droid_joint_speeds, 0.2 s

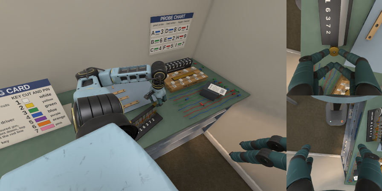R joints 128 29 -81 115 132 -98 2, 282 -42 406, 0 0 -100, 0 100 0, 112, tips 19 -66 131, 19 66 131, -19 66 131, -19 -66 131. L joints -17 72 15 128 -109 95 133, 365 367 140, 9 1 -100, -19 98 0, 18, tips 18 17 130, 19 -18 131, -19 -6 127, -19 6 126. Torso joints 768. Base. Head 59 47. Camera 93 71 618, 35 58 -73, 86 -51 0

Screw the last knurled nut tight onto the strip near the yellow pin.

[0.00, 0.00, 0.00, 0.00, 0.00, 0.00, 0.00, 0.00, 0.000, 0.000, 0.000, 0.000, 0.000, 0.000, 0.000, 0.000, 0.000, 0.000, 0.000, 0.000, -0.11, 0.10, 0.07, -0.01, 0.25, -0.15, -2.11, 0.97, 0.000, 0.005, 0.005, 0.000, -0.014, 0.010, 0.000, -0.015, 0.010, 0.000, 0.017, 0.012, 0.000, 0.000, 0.000, 0.00, 0.00, 0.00]
